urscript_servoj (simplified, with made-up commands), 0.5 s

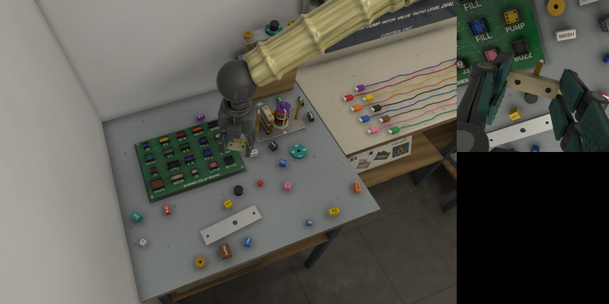R joints 119 30 48 104 -69 -60 -64, 735 -114 946, -1 0 -100, -84 -54 0, 51. Torso joints 656. Base. Camera 396 245 1679, 39 -38 -84, -71 -70 -2
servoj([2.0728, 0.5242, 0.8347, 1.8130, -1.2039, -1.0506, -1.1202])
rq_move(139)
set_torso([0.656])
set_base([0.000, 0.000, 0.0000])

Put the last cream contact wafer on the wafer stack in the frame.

servoj([2.1747, 0.6492, 0.6777, 1.7643, -1.1360, -1.0469, -0.5623])
rq_move(161)
